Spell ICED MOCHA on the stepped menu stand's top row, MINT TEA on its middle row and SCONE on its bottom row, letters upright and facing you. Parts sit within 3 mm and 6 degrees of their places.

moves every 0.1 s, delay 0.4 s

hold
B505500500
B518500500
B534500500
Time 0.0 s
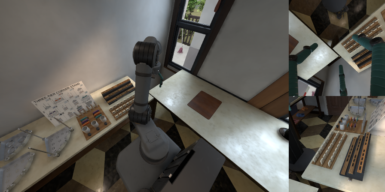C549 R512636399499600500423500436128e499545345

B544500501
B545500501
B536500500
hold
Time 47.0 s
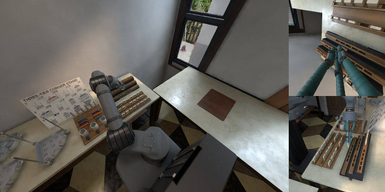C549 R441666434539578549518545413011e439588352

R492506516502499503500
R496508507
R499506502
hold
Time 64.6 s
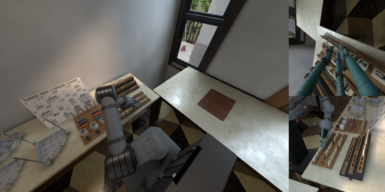C549 R482690390555572543525535410026e452588329

hold
hold
hold
hold
hold
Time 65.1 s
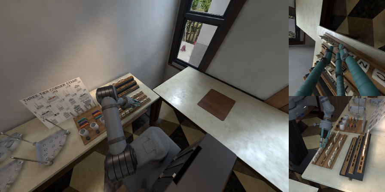C549 R482690391555572543525535410025e452588329

R500497500500500500497
R500490500
R498483504
R495478512501500502500
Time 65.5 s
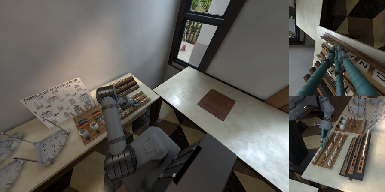C549 R482690391555572543525535410011e452588329

R491476522502500503500
R487474534502500504500
R484475542503500505500
R482477545503500505500
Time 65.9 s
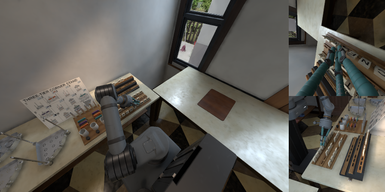C549 R481683393554572544525536410011e453583328

R481479545503500505500
R481481545503499505500
R480483545504499506500e498504520
R480484546504499506500
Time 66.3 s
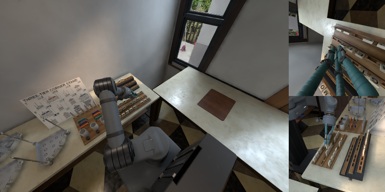C549 R474673409549574546522541411011e451578335

R479485545504499505500
R478487546504500505500
R477490546503500506500
R476492547503499506500
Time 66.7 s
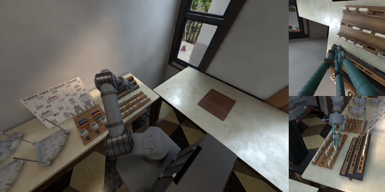C549 R466664429543576549519546413011e450578345

R476494546504499505500
R476498543504499505500
R478503537503499505500
R483509527503499504500
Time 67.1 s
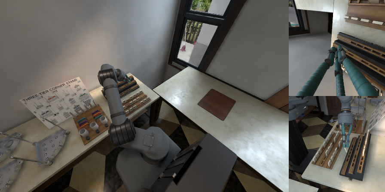C549 R456659449537577552515551415011e449584359

R489512517
R494510507
R498507502
hold
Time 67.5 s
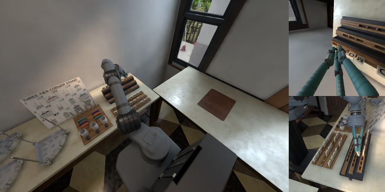C549 R447660464532577555512555417011e448596371

R500501500
hold
R500500500500500501500
hold
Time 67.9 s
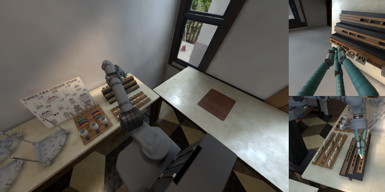C549 R445664466532576556512556418011e448600373

hold
R500502500
R500504501
R499505501
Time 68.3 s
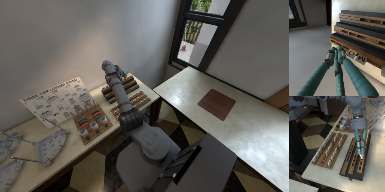C549 R445663466531577556512556418011e449599372

R500505500
R501504500
R502503501
R502502502501500499500
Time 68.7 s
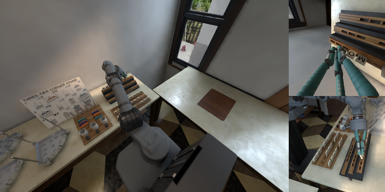C549 R445665466531577556512556418011e449600373

R501503500502500497500
R499503498503500496500
R497503499503500497500
R496502502
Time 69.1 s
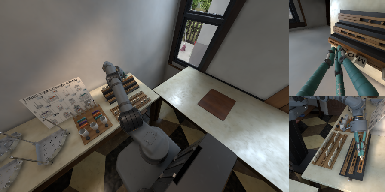C549 R446666467531576557512556418011e449601373

R495501504501500500500
R494501505501500500500
R493501504502499500500
R491501505
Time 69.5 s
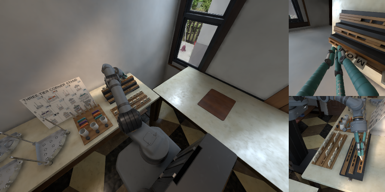C549 R445667467535573559514559420011e446603372

R490502505502499501500
R491503505502499501500
R493503504503499500500
R495503502
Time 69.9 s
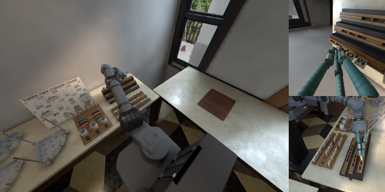C549 R444667468536571560514560421012e446606373

hold
hold
R500501501500500500500
hold
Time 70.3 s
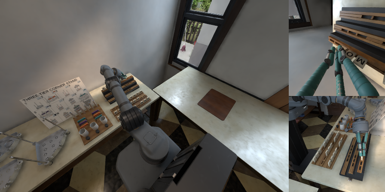C549 R443668468537570561515561422013e445608372

hold
hold
R500500500500500500500
hold
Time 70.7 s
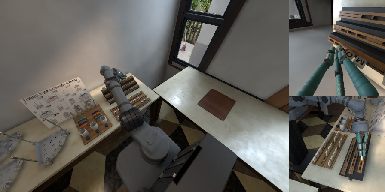C549 R443668468537570561514561422012e445608372

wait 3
R500500501500500500514
hold
hold
R500500500
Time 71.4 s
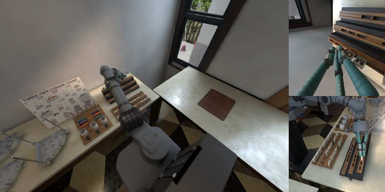C549 R443668467537570561514561422012e445608372

hold
hold
R498495501501499501500
R496487502501498501500
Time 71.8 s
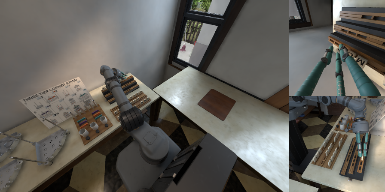C549 R443668468537570561514561422026e445608372

R499484496500499500500
R507487486498500499500
R516495474496500497500
R522502463495500496500
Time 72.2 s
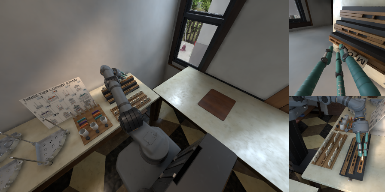C549 R443666468536569562515562423026e445606371

R524509457495501496500
R525513457494501495500
R526516458494501495500
R526517459494501495500
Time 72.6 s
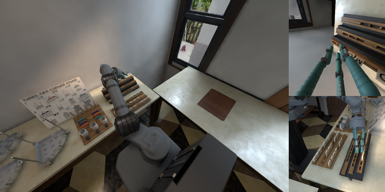C549 R448663458538571559518558420027e445594363

R526517458494501495500
R525517459494502495500e504497483
R525518459494502495500e505499482
R525519460494501495500
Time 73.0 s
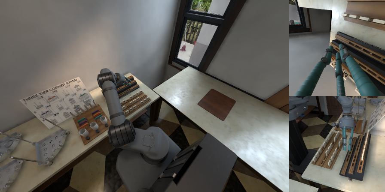C549 R459670439542573554521550416026e446586353

R523518461494501495500
R521516465494501496500
R517513472495501497500
R512509479497501497500
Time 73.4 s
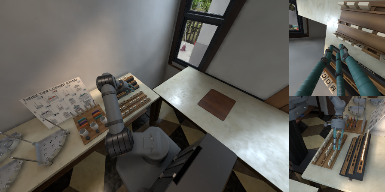C549 R470677422548574548523542412027e449584345

R507506487498501498500
R503503494
hold
hold
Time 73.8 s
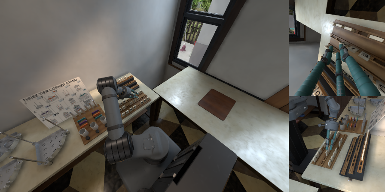C549 R477683409552574543525535410026e451584341

hold
hold
R502506503
R505512505
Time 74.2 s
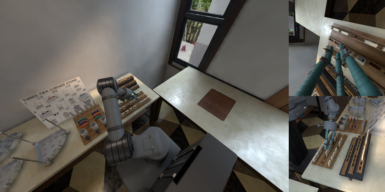C549 R478683407553574542524534409026e451584340

R506513505
R505510503
R502505502
hold
hold
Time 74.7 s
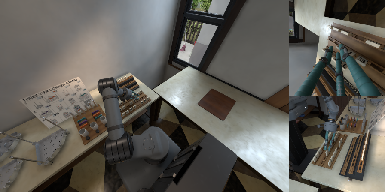C549 R479687409553574541524534409027e452588343

hold
R500500499500500500483
hold
R500500500
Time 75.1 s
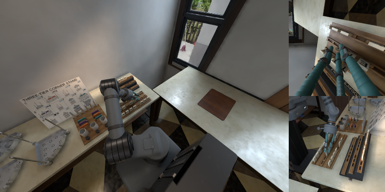C549 R480688410553574542524534409027e452589343

hold
hold
R500500500500500500497
hold
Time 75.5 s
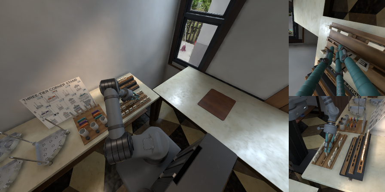C549 R480688409553574542524534409012e452589343

hold
R500499500
R500493500
R500486501
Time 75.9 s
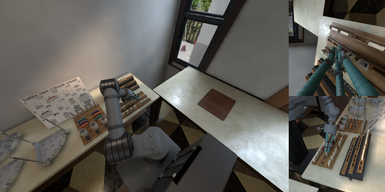C549 R480688410553574542524534409011e452589343

R498479506501500501500
R495474514502500503500
R491472524502500505500
R487472534503500506500
R485475541504500506500
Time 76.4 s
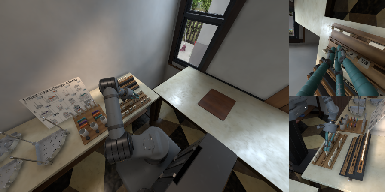C549 R480683411552574542524535409011e452585342

R483478543504500506500
R482480543504499506500
R482482544504499506500e501505518
R482484545504500507500
